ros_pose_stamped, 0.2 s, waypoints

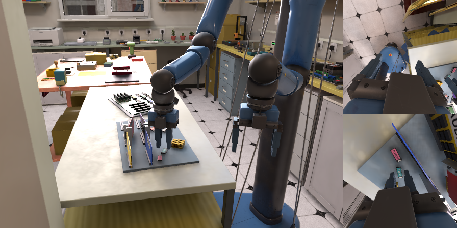R 520 110 40, 0 0 -100, 79 -61 -1, 26. L 354 365 114, 1 1 -100, 81 -59 1, 94. Base. Camera 827 879 477, -37 -85 -37, -92 40 0
right_pose: {position: {x: 0.5197, y: 0.1099, z: 0.0404}, orientation: {x: -0.897, y: -0.442, z: 0.001, w: 0.003}}
right_gripper: {position: 0.0259}
left_pose: {position: {x: 0.3538, y: 0.3649, z: 0.1143}, orientation: {x: -0.891, y: -0.453, z: -0.008, w: 0.001}}
left_gripper: {position: 0.0940}
base: {forward: 0.0000, left: 0.0000, turn_left: 0.000}

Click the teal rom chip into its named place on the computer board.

right_pose: {position: {x: 0.5197, y: 0.1099, z: 0.0344}, orientation: {x: -0.897, y: -0.442, z: 0.001, w: 0.003}}
left_pose: {position: {x: 0.3530, y: 0.3648, z: 0.1142}, orientation: {x: -0.891, y: -0.453, z: -0.008, w: 0.002}}
base: {forward: 0.0000, left: -0.0002, turn_left: 0.000}
